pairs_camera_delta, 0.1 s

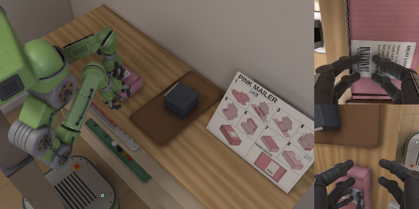R -154 -27 1414, 29 32 90, -64 76 -6, 44, tips 18 -30 147, 18 30 147, -18 30 147, -18 -30 147. L -203 -121 1559, 1 60 80, 70 -57 42, 20, tips 19 17 146, 18 -19 146, -18 -19 147, -18 17 146. Base. Camera 2110, 0 -60 -80

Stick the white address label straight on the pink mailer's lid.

R: position x=+0 y=+0 z=+0 grip=+1 thumb thumb_x=+0 thumb_y=+0 thumb_z=+0 index index_x=+0 index_y=+0 index_z=+0 middle middle_x=+0 middle_y=+0 middle_z=+0 ring ring_x=+0 ring_y=+0 ring_z=+0 | L: position x=-2 y=-3 z=-4 rotation rx=-0.2 ry=-0.3 rz=+0.3 grip=+2 thumb thumb_x=+0 thumb_y=+2 thumb_z=+1 index index_x=+0 index_y=+0 index_z=+0 middle middle_x=+0 middle_y=+0 middle_z=+0 ring ring_x=+0 ring_y=+2 ring_z=+0 | base forward=+0 left=+0 turn_left=+0.0
